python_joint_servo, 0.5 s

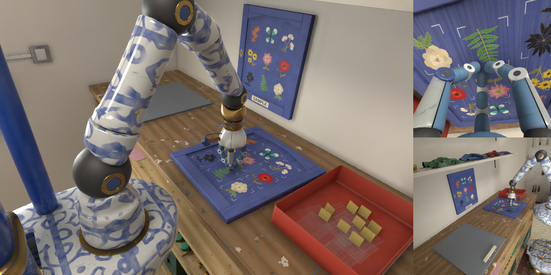R joints -4 25 5 118 -6 34 -30, 468 52 44, 5 -2 -100, 72 69 3, 8, tips 0 -12 147, 11 6 147, -10 6 147. Torso joints 493. Base. Camera -29 -462 593, 51 68 -53, 81 -59 3
arm.servo_j([-0.062, 0.433, 0.093, 2.061, -0.111, 0.600, -0.530])
arm.gripper.move(0.008)
arm.move_thumb(0.000, -0.012, 0.147)
arm.move_index(0.011, 0.006, 0.147)
arm.move_middle(-0.010, 0.006, 0.147)
torso.move(0.493)
base.move(0.000, 0.000, 0.000)

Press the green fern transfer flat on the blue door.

arm.servo_j([0.003, 0.445, 0.179, 2.041, -0.107, 0.659, -0.757])
arm.gripper.move(0.009)
arm.move_middle(-0.010, 0.005, 0.146)
